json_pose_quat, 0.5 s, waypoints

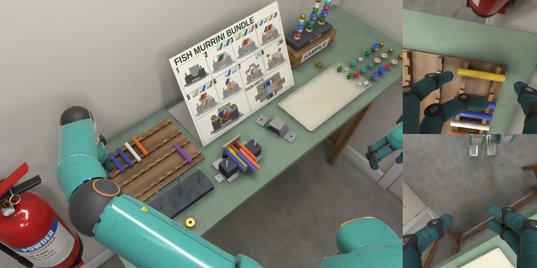R 362 -158 166, 0 0 -100, 0 100 0, 50, tips 0 -34 146, 12 33 147, -12 33 147. L 475 588 55, 0 -1 -100, 77 64 -1, 64, tips 0 73 145, 12 -31 147, -12 15 123. Base. Camera -33 358 933, 57 -6 -82, -11 -99 0
{"right": {"position": [0.362, -0.158, 0.166], "rotation": [0.000, 0.000, 1.000, 0.000], "gripper": 0.050, "thumb": [0.000, -0.034, 0.146], "index": [0.012, 0.033, 0.147], "middle": [-0.012, 0.033, 0.147]}, "left": {"position": [0.475, 0.588, 0.055], "rotation": [0.000, 0.426, 0.905, -0.007], "gripper": 0.064, "thumb": [0.000, 0.073, 0.145], "index": [0.012, -0.031, 0.147], "middle": [-0.012, 0.015, 0.123]}, "base": [0.000, 0.000, 0.000]}

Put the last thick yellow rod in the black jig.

{"left": {"position": [0.474, 0.587, 0.032], "gripper": 0.063, "thumb": [0.000, 0.073, 0.146], "index": [0.012, -0.032, 0.147]}}
